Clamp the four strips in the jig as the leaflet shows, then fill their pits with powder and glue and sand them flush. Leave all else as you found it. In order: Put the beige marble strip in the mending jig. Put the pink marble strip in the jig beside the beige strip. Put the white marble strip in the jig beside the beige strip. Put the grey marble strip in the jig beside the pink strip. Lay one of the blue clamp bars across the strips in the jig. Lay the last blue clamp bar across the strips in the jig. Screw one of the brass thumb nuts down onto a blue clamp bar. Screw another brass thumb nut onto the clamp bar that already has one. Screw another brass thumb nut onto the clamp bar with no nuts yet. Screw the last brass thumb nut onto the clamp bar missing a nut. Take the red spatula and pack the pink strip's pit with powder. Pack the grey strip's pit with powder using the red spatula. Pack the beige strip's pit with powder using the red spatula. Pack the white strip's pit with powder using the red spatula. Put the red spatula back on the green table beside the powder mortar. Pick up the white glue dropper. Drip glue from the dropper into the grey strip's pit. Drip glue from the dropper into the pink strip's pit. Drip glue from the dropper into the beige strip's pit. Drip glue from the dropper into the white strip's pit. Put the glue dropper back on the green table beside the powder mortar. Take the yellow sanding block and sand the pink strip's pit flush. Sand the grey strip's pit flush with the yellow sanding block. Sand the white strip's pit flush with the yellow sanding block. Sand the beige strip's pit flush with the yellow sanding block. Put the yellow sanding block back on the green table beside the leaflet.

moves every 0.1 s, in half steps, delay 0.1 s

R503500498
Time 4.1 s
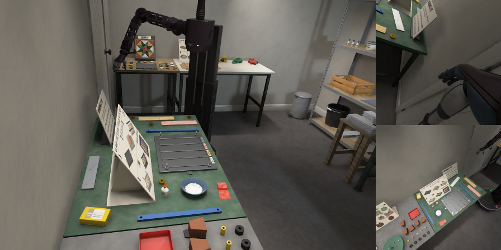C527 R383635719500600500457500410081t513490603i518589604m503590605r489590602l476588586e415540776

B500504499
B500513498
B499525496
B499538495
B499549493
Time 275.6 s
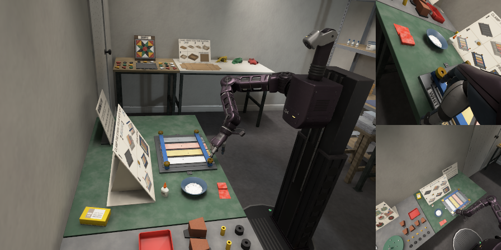C527 R552679514500600500424500435049t513498605i510581605m505537561r492534553l482533547e568610593

R495500455l500500501
R473500465i501501500r500500502l500500502
R463500486500500500500i499500499
R463498506
R473498525l500500501
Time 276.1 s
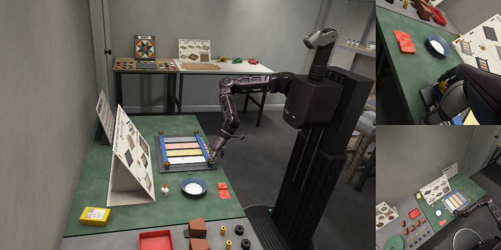C527 R548679506500600500425500434049t513498605i515581606m505537563r492534555l482533549e565610585

R486500539
R508500541
R528500535i497493501
R545500515i498491502e508502519
R549500497i500490502
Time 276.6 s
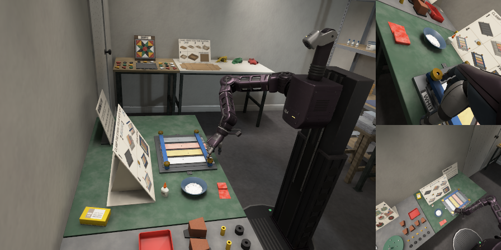C527 R547679515500600500425500434050t513498605i511585604m505537563r492534555l482533550e567609592

R533498489
hold
Ri501502500
Ri501504500
hold
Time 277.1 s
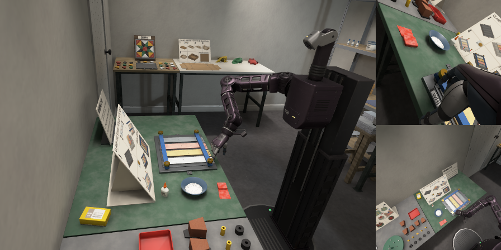C527 R553679513500600500425500434047t513498605i512578606m505537563r492534555l482533550e568610592

R503500488
R507500471
R500500460
R484500462
R466500476
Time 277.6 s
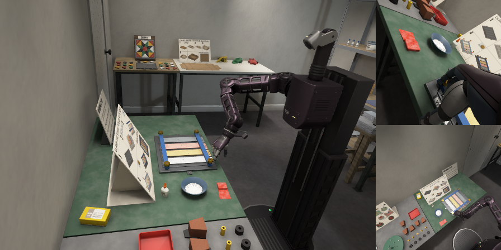C527 R553679508500600500425500434046t513498605i513576606m505537563r492534555l482533550e566611588

R458500494i500506499
R460500516i498507498
R474498534
R496498540
R520500536e513494533
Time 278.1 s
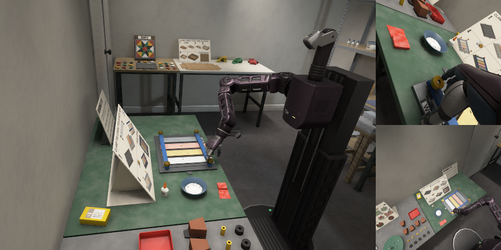C527 R545679511500600500425500434051t513498605i512586604m505537563r492534555l482533550e566609589

R538500524i499496501
R546500503i501494502
R542500482i502493502
R530500463i504494502
R507500454
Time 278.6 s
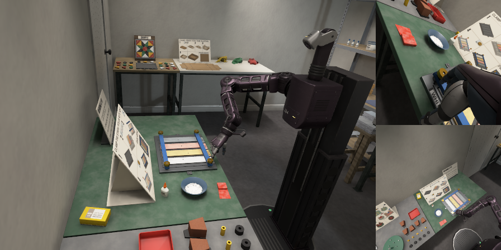C527 R553679513500600500425500434048t513498605i511580605m505537563r492534555l482533550e568610592

R484500460i501500500
R466500476i500502500
R458498496i500505499
R462498516i499506499e499482508
R474500533i498505499
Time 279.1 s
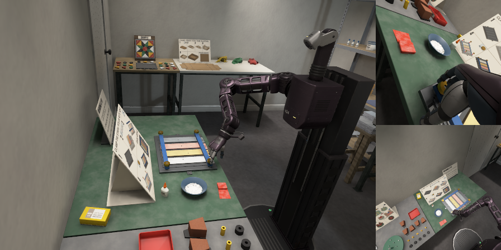C527 R547679506500600500426500433048t513498605i516580606m505537563r492534555l482533550e565611585

R496500542
R520500540i497497501
R537500528i497493501
R546500507i499490502
R542500482i501489502
